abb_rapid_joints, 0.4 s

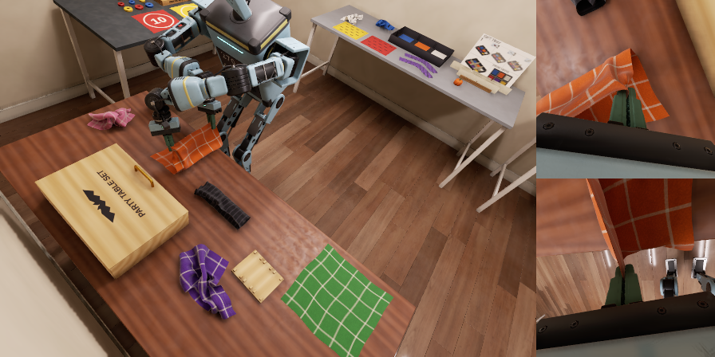R joints 100 3 -87 102 65 -75 96, 392 144 82, 8 37 -92, 4 -93 -37, 2. L joints 126 6 -124 61 99 -82 103, 623 145 90, 5 37 -93, 79 -59 -20, 2. Torso joints 401. Base. Camera 1123 880 1005, -57 -30 -76, -64 75 19
T_ROB_R: MoveAbsJ [99.5,3.3,-86.7,101.7,65.4,-74.6,96.4], vmax, fine, tool0;
T_ROB_R: g_MoveTo 1.9;
T_ROB_L: MoveAbsJ [126.4,5.7,-123.6,60.8,98.7,-82.1,102.9], vmax, fine, tool0;
T_ROB_L: g_MoveTo 1.8;
Set_torso [400.9];
Set_base [0.0,0.0,0.0];

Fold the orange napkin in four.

T_ROB_R: MoveAbsJ [95.8,9.2,-87.7,105.9,62.1,-70.1,95.0], vmax, fine, tool0;
T_ROB_R: g_MoveTo 4.5;
T_ROB_L: MoveAbsJ [122.2,-0.5,-124.6,53.3,97.2,-83.8,102.5], vmax, fine, tool0;
T_ROB_L: g_MoveTo 0.0;
Set_base [0.0,0.1,0.0];
